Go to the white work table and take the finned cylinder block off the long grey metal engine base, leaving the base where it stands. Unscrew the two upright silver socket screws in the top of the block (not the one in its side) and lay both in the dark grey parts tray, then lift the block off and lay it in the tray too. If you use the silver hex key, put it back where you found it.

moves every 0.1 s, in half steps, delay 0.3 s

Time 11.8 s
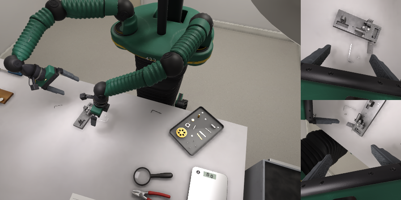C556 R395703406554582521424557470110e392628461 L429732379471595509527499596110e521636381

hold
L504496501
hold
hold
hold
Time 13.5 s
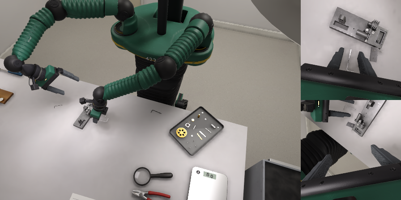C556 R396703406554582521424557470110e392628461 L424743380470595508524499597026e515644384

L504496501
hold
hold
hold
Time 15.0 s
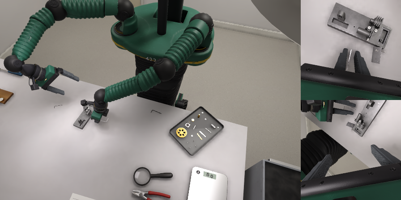C556 R396703406554582521424557470110e392628461 L424747380470595508524500597020e515647385

R502496500500500500460 L502498500500498500493
R502496500500500500460 L502496498500498502479
R502496500500500500460 L500496498500500502500
R502498502500500500460
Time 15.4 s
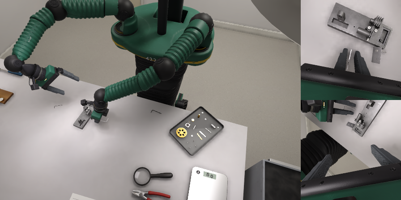C556 R396703406554582521424557470110e392628461 L424747380470595507524500597021e515647385

R504496503500500500460 L502496502
R504496503500500500460 L504492503
R504496501500500502474 L504474501
L504452503498502502500
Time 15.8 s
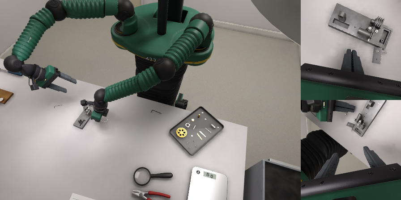C556 R395703406554582521424558470056e392628461 L424747380470595507524500597002e515647385

R502496502500500500500 L506436511493510507500
L511430518485518514500
L513432527474530522500
L518440536467538527500
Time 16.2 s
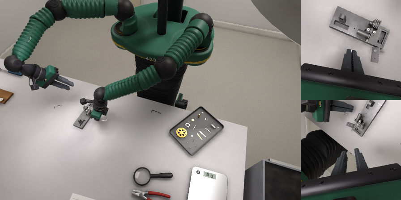C556 R396703406553582521424557470022e392628461 L424742380469595507524501597002e516643384

L521448542466540529500
R506496501 L523454545468542529500e535446496
R541496489 L524454547466544529500e557494476
R588496473 L522450547466544531500e574528462
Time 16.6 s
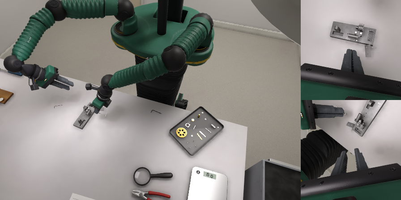C556 R395703406554582521424558470022e392628461 L427727386454588496543527586002e524621381

R616494466 L519444544463544534500e576542463
R622492465 L519442544463544536500
R620494465 L518442548463544536500
R616496466 L518444548463542534500
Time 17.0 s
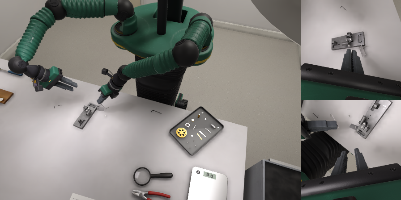C556 R407703403553582521424558470022e392626461 L431718395435575494558556559002e538622375

R589500477 L511462530475528524500
R544500492 L502482511
hold
L498498500
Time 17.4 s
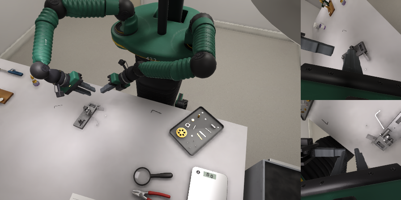C556 R428702396553582521424557470022e394624457 L435708404419559499556578527000e549628372

hold
hold
L504496501
R497496504 L504496503500500500522
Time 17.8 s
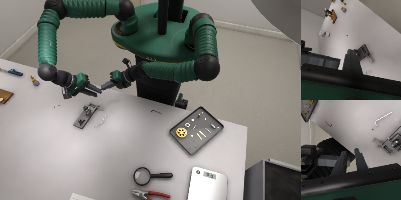C556 R433703395554582521424558470022e394624456 L435706406416555500554582521000e551630371

R463492514
R425488523 L501500496502496498500
R407486530 L494508475516472493500
R405488530 L490518454529446485500
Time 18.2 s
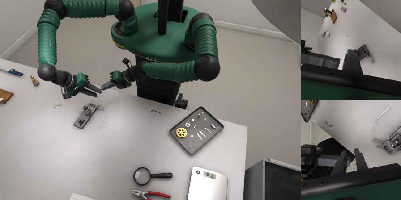C556 R432702395554582521424558470022e394624457 L436706406416555500554582522010e551630371

R405488530 L490524441538434480500
R412488529 L492526440538432478500
R446490519 L494526442538432478500
L496526444538430480500e449504513
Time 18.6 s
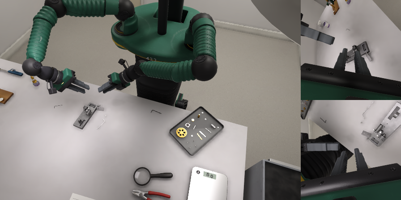C556 R413700401554582520424558470022e392625461 L434709399422562488551573546022e545630372

L497524447538430482500e451512514
L499526451538432482500e453520514
L498526455537432486500e455526514
R502498502 L497526461534430490500e459530515
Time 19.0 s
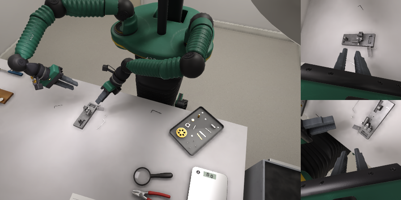C556 R403699404554582520424558470022e392625462 L432714388440576475530551581022e537630374

L498528465530430493500e456538517
L499530471527432497500e462538518
L502530476524432500500
L502530480520432504500
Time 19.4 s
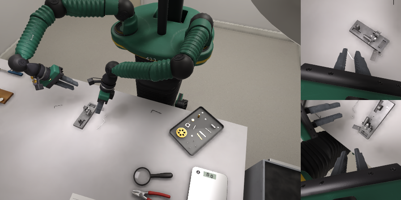C556 R403699404554582521424558470022e392625462 L431722377464589473482522596022e526637378

L502530480517432505500
L501530484517438507500
L501516492509460504500
L503504496
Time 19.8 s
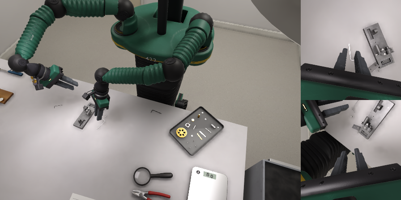C556 R403699404554582521424558470022e392625462 L430729372477594475438506578022e520644381

hold
hold
hold
L496512497500504502497
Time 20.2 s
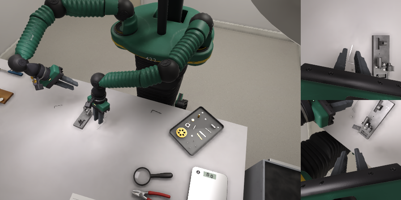C556 R403699404554582521424558470022e392625462 L430732370482595476420500561022e518646382

L491530492500506502497
L490538490500506500500
L490536490500506500500
L495530495
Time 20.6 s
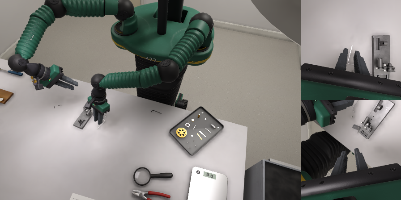C556 R403699404554582521424558470022e392625462 L429735370481595476422500562019e518647382

L499522496500502502500
L500516498
L500512500
L502508502
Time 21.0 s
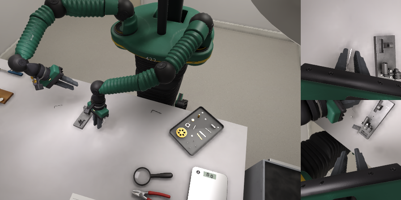C556 R403699404554582521424558470022e392625462 L427743367480595477424500565019e515652385

L504506503
L504506503
L502506500
L502502500
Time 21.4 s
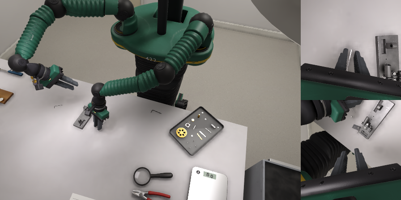C556 R403699404554582521424558470022e392625462 L427746367480595477424500565019e515654386

hold
hold
L502498500500500500495
L502496500500500500481
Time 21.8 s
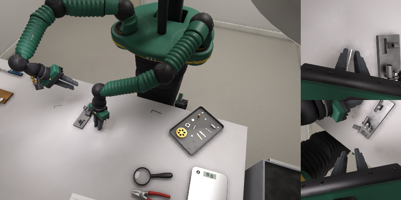C556 R403699404554582521424558470022e392625462 L427747368480595477424500565019e515654386

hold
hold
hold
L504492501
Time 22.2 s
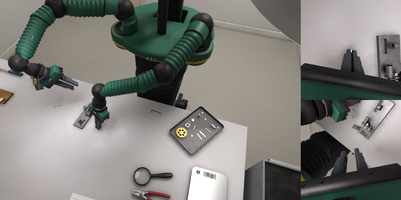C556 R403699404554582521424558470022e392625462 L427747367480595477424500565002e515654386

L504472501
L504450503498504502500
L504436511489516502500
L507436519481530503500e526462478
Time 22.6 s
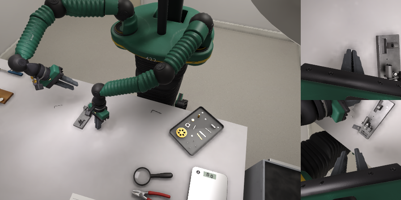C556 R403699404554582521424558470022e392625462 L427746368480595477424500565002e515654386

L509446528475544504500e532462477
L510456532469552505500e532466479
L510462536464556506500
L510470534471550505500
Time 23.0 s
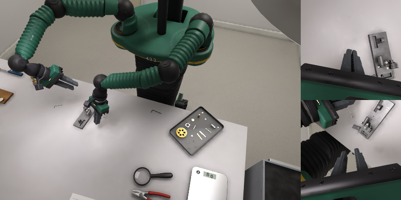C556 R403699404554582521424558470022e392625462 L428733371472591470439507579000e521645381

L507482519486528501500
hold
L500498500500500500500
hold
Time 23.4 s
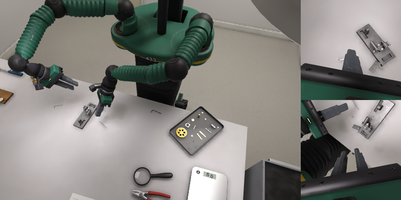C556 R403699404554582521424558470022e392625462 L429727377458584464466522591000e526639378

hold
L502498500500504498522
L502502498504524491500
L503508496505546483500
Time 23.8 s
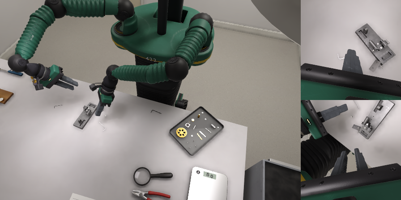C556 R403699404554582521424558470022e392625462 L429727377458583464466523591000e526639378

L503508492508556477500
L505508493508558477500e500502500
L503508494508558477500e493522503
L505510495508558477500
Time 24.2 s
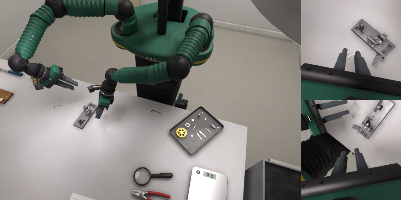C556 R403699404554582521424558470022e392625462 L429729376460588475489523597022e527637377

L507510495509558475500
L507510493509560475500
L507508493508560477500
L509506494506556479500
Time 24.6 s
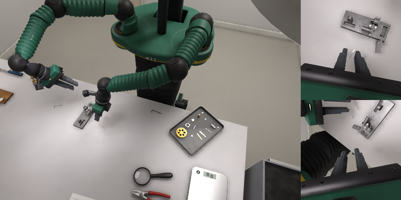C556 R403699404554582521424558470022e392625462 L430732374472596498538513592022e524641379

L509504497504536487500
L506500501501514494500
hold
hold
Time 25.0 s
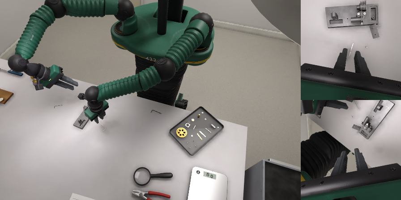C556 R403699404554582521424558470022e392625462 L431734373488599511570500572022e513647386

hold
L497512506500500500494
L492528511
L489538514
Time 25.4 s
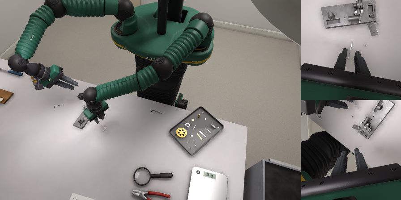C556 R403699404554582521424558470022e392625462 L431734373489599511570500571022e512647387

L492536513498500502500
L496528509
L499520504
L502514502
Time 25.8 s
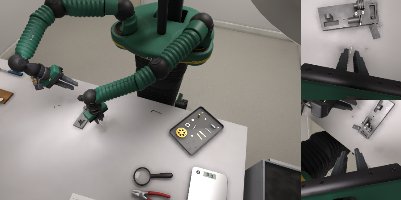C556 R403699404554582521424558470022e392625462 L429740375489599512570499571016e509651390

L504512503
L504508503
L502506500
L502506500
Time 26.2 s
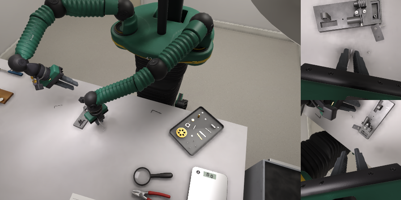C556 R403699404554582521424558470022e392625462 L428745375489599511570500571016e508655392

L504506503
hold
hold
hold
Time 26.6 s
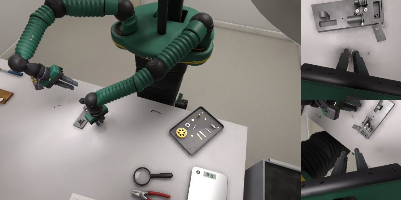C556 R403699404554582521424558470022e392625462 L428747375489599511570500571016e507656393

L504498503500500500484
hold
hold
hold
hold
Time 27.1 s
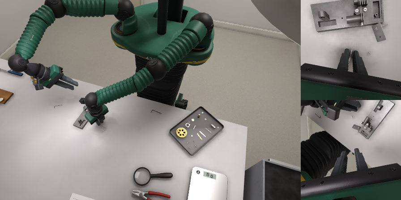C556 R403699404554582521424558470022e392625462 L428747376489599511570500571005e507656393

hold
L502492500
L504486501
L504476501
L504470501
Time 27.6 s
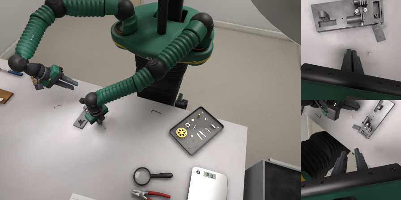C556 R403699404554582521424558470022e392625462 L428747375489599511570500571002e507656393

L504466503
L503468505
L504478503
hold
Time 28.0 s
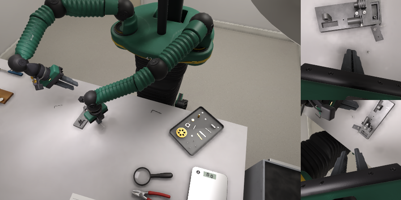C556 R403699404554582521424558470022e392625462 L428743375488599511570501571002e508653391

hold
hold
hold
hold
hold
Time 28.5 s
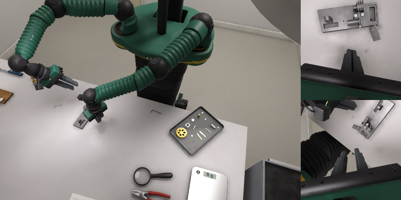C556 R403699404554582521424558470022e392625462 L428739376489599511570500571002e509651390

L504496503
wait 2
L503474505504496501500
L505452505508488499500
L505448507518476499500
R506496501496496501500 L507458507526468501500
R514496499481476505500 L506466509531462499500
